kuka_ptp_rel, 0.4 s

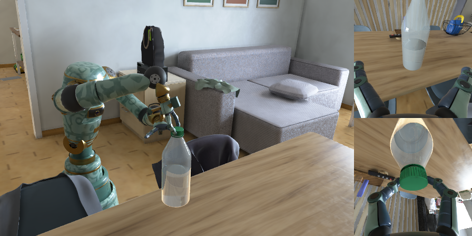R joints 131 55 -105 72 -84 83 108, 520 -338 272, 41 -2 -91, 4 100 0, 32, tips 0 -21 96, 0 22 97. L joints 57 3 -55 98 -147 39 -77, 454 -198 177, 48 -86 -16, -87 -49 0, 83, tips 0 69 83, 0 -68 85. Torso joints 263. Camera 685 -1190 656, -18 91 -37, 98 21 4

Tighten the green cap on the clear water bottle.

R: PTP_REL {A1 -2.84, A2 1.49, A3 0.86, A4 -9.37, A5 -3.25, A6 -6.86, A7 -4.95}
R: GRIP(16.9)
L: PTP_REL {A1 0.17, A2 0.10, A3 0.06, A4 0.02, A5 0.22, A6 0.03, A7 -0.02}
